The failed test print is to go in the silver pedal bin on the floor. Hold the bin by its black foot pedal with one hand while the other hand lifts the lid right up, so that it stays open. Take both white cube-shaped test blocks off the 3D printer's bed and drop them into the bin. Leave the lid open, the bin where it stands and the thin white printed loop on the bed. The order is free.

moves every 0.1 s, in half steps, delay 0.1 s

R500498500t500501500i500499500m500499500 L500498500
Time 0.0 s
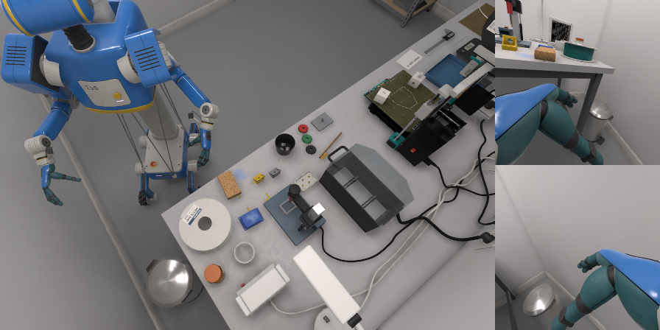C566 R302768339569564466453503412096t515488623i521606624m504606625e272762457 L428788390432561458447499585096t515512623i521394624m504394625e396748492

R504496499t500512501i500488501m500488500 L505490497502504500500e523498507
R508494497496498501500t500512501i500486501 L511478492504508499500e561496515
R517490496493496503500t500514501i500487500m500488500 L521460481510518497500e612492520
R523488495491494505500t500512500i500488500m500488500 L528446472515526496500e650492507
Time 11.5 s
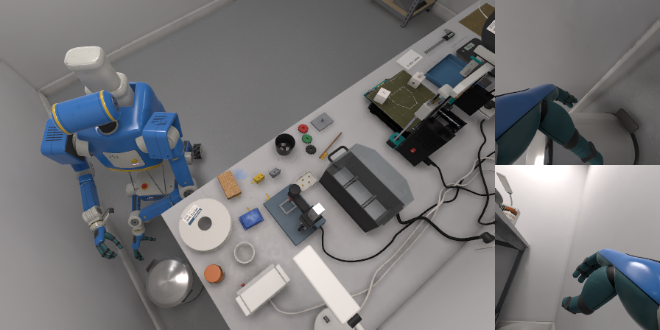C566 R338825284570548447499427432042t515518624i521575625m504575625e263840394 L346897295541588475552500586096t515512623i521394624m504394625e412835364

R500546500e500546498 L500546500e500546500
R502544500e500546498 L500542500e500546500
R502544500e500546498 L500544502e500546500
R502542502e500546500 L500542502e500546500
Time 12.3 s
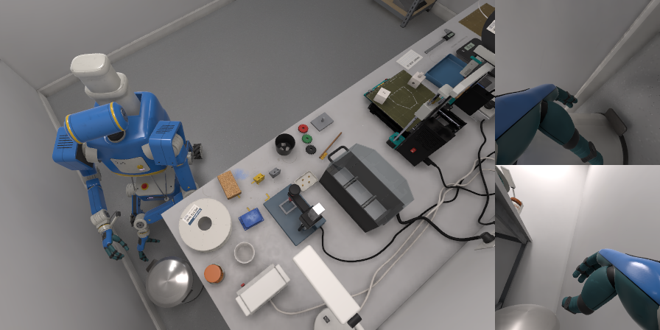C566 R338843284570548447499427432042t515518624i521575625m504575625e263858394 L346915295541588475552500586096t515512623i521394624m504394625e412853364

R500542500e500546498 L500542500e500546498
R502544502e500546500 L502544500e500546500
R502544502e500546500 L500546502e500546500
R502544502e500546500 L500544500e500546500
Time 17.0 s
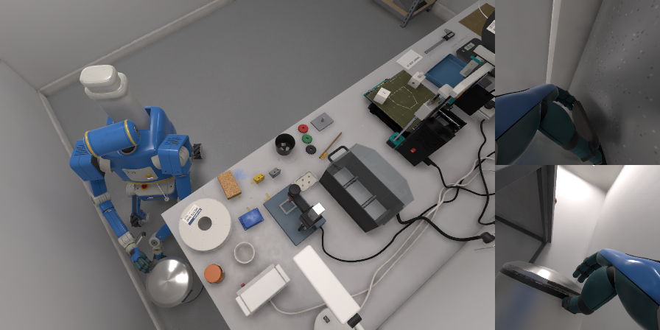C566 R358883269572537442511411456042t515518624i521575625m504575625e267885369 L354963274549581466557500582089t515508624i521404626m504403625e400879355

R500498500
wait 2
R500484500500500502500
R500468500499500504500
R502456500499500504500
R502450500501500504500
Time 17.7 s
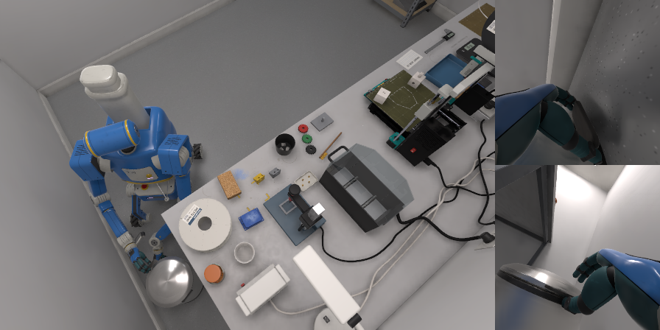C566 R358880269572539442512411456043t515517624i521575625m504575625e267885369 L354963274549581466557500582089t515508624i521404626m504403625e400879355

R504440499501500504500
R508430497499500506500t500502500 L500498500
R515416492499500508500 L500500500
R522404487499500510500t501503500 L500504500
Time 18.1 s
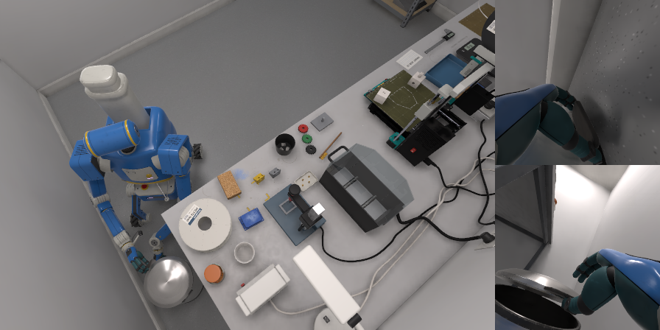C566 R359869268571541442515412456044t514517625i521575625m504575625e267885367 L354963274549581466557500582089t515508624i521403626m504403625e400879355

R531396484501500510500 L500506500
R537396479501500510500 L500508500
R544400474501500510500t501503499 L500508500
R549404471501500510500t501503499 L500506500
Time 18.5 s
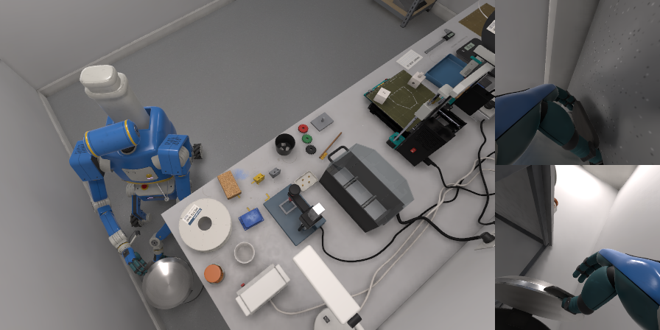C566 R365850265568546443521413455043t515517625i521575625m504575625e272882358 L354965274549580466557500582089t515508624i521404626m504403625e398879355

R553408467501500510500 L500506500
R558414464501498510500t501503500 L500506500
R565420459501498510500e545434413 L500506500
R569424455501500510500e541422411 L502506500
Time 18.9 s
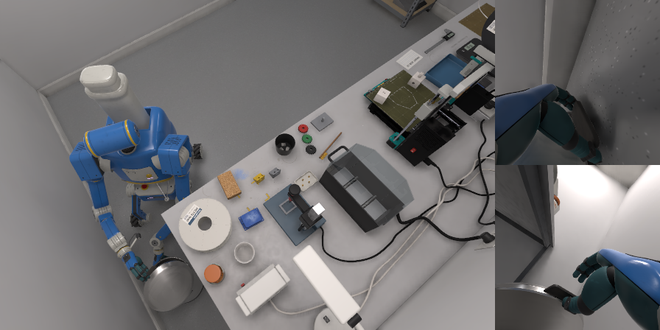C566 R375834258565551444528415455042t515518624i521575625m504575625e282874343 L354967274549580466557500582089t515508624i521404626m504403625e397879355

R575432454501500510500e539412415 L502506500
R578440453501500510500e539406423 L502508500
R580446449501498510500e541394427
R580454447501498510500e551398441 L500502500
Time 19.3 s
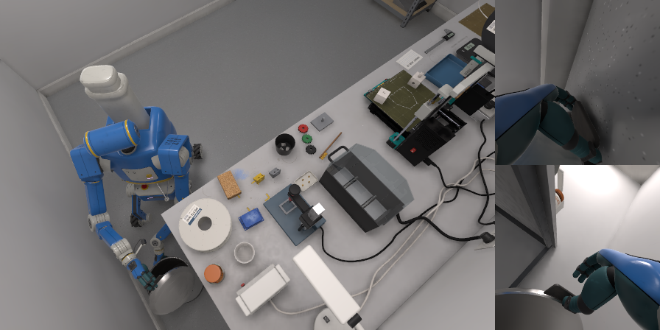C566 R389822248561556444534418455041t515519624i521575625m504575625e289858327 L354968274549580466557500582089t515508624i521404626m504403625e395879355

R583462445501500510500t501501500e565404455 L500500500t502478503
R582470447501500510500e575412468
R574478452501500508500
R563486458501498506500
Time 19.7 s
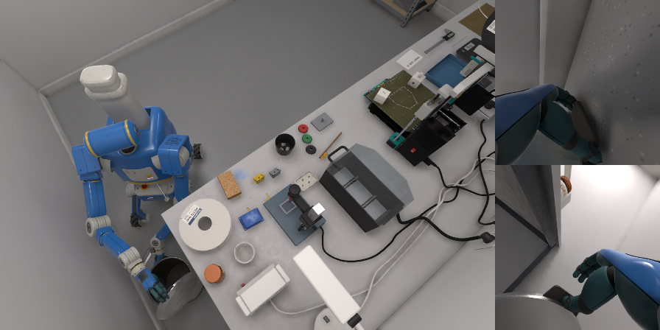C566 R405816238558561445540421454041t516519624i521575625m504575625e301839317 L354969274549580466557500582089t515508624i521404626m504404625e394879355

R549492469501500504500
R540496473499500504500t500499500
R535498479499500504500
R529498480
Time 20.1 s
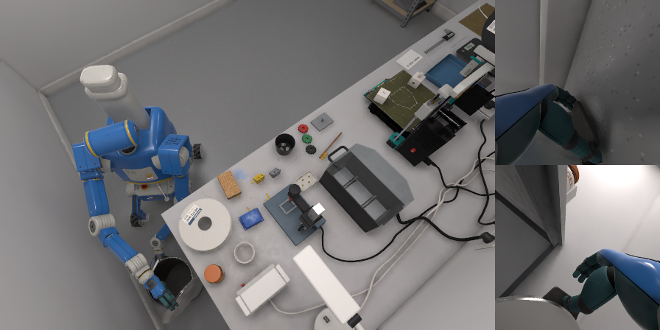C566 R414815231556563446543422454041t516519624i521575625m504575625e312827316 L354969274549580466557500582089t515508624i521404626m504403625e394879355

R520498489500500502500
hold
Rt500501500
Rt500502500
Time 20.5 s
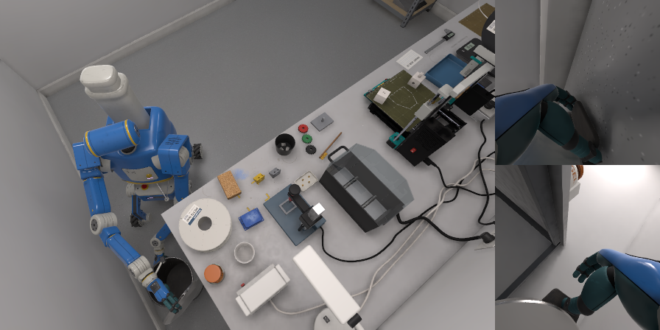C566 R417815229555564446544423454044t515516624i521575625m504575625e317822316 L354969274549580466557500582089t515508624i521404626m504404625e394879355

Rt500503500
hold
Rt500504500
hold
Rt500504500
Rt500505500
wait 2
R500500502t500505500 L500496500t500489502i500508501m500504500
R498500502 L500494500t500499500i500501500m500501500
R495498503 L500492500t500502500i500498500m500498500
R491498507t500498500i500506500m500506500 L500488500t500503499i500499501m500495500
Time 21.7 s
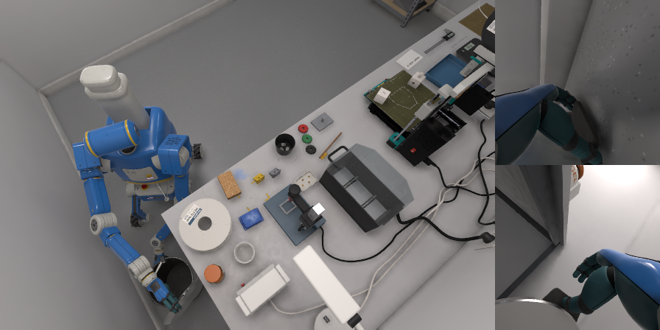C566 R417815230555564446544423454042t515518625i521575625m504575625e317822316 L354968274549580466557500582092t515510623i521403626m504403625e395879355

R475498517t500483500i500518500m500518500 L495474503t500503499i500495499m500490500
R460498527t500479500i500518500m500518500 L491460507i500493498e529500498
R449492529500498502500t500485500 L488452510m500496500e535500499
R454486526499498506500t500494499m500504500 L486448512t501499500
